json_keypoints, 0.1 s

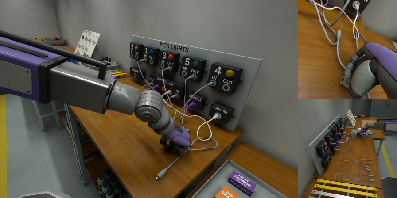R 571 -412 -5, 2 10 -99, 87 -48 -3, 0, tips 19 41 102, 20 53 102, 7 32 70, -8 29 64, -17 31 57. Base. Camera 232 -633 390, 61 65 -46, 75 -66 6
{"arm": {"points": [569.3, -424.2, 113.9, 562.7, -407.5, -5.1, 580.2, -417.2, -5.8], "thumb": [19.2, 41.2, 102.3], "index": [19.8, 52.9, 102.3], "middle": [6.8, 32.2, 70.4], "ring": [-7.7, 28.8, 64.2], "little": [-17.0, 31.3, 56.5]}, "base": [0.0, 0.0, 0.000]}

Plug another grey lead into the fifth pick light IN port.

{"arm": {"points": [551.2, -416.0, 113.3, 544.3, -399.1, -5.8, 561.8, -408.7, -6.5], "thumb": [21.9, 64.4, 82.9], "index": [25.8, 31.6, 80.8], "middle": [6.8, 31.9, 70.1], "ring": [-7.9, 29.1, 62.8], "little": [-16.5, 31.3, 57.3]}}
